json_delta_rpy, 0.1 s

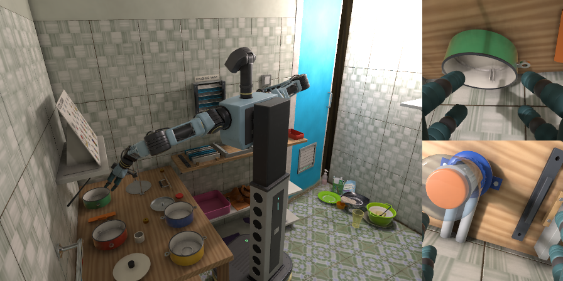R 302 -499 228, 0 0 -100, 0 100 0, 112, tips 19 -66 131, 19 66 131, -19 66 131, -19 -66 131. L 490 596 127, 45 46 -77, -78 61 -9, 51, tips 19 34 131, 19 -33 131, -19 -33 131, -19 34 131. Base. Camera -751 1024 817, 67 -64 -37, -70 -71 -5

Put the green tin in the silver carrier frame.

{"left": {"position": {"x": 8.3, "y": 5.5, "z": -5.7}, "rotation": {"roll": 1.2, "pitch": 0.1, "yaw": -2.4}}}
